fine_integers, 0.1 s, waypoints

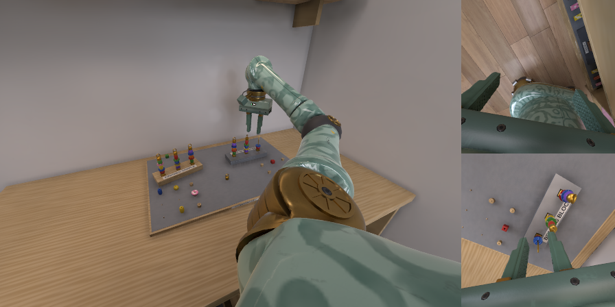R 234 -726 1001, 0 -1 -100, 98 -17 1, 30. L 384 147 582, 0 0 -100, 0 -100 0, 110. Base. Head -74 32. Camera 140 -86 1285, 24 -82 -53, -96 -28 0
23423,-72619,100090,23961,20110,-91,2966,38436,14667,58156,-31409,1,15,11000,0,0,0,-12830,5530

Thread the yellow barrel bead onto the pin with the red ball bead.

25164,-67932,100090,24064,20131,-22,2966,38489,14714,58231,-31415,1,5,11000,-1,2,6,-12809,5538
